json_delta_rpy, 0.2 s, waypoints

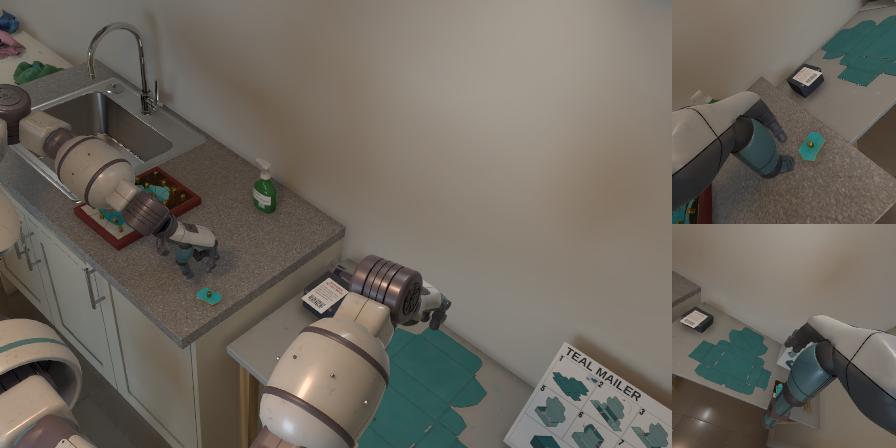R 606 -571 1355, 0 0 -100, 100 0 0, 119, tips 21 -14 152, 30 130 154, 6 130 155. L 628 79 986, 0 0 -100, -98 20 0, 15, tips 21 -33 153, 23 -83 155, 9 -54 92. Base. Camera -73 -968 2286, 57 49 -66, 71 -70 10

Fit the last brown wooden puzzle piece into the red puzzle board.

{"right": {"position": {"x": -0.4, "y": 0.2, "z": -0.2}, "rotation": {"roll": 0.1, "pitch": -0.1, "yaw": 0.0}, "thumb": {"thumb_x": -0.1, "thumb_y": 0.1, "thumb_z": 0.0}, "index": {"index_x": 0.0, "index_y": -0.1, "index_z": 0.0}, "middle": {"middle_x": 0.0, "middle_y": -0.1, "middle_z": 0.0}}, "left": {"position": {"x": 0.5, "y": -33.3, "z": -14.0}, "rotation": {"roll": -0.1, "pitch": -0.1, "yaw": -0.1}, "thumb": {"thumb_x": 0.1, "thumb_y": 0.5, "thumb_z": 0.0}, "index": {"index_x": 0.1, "index_y": 0.8, "index_z": -0.6}, "middle": {"middle_x": 0.0, "middle_y": 0.0, "middle_z": 0.2}}, "base": {"forward": 0.1, "left": 0.0, "turn_left": 0.0}}
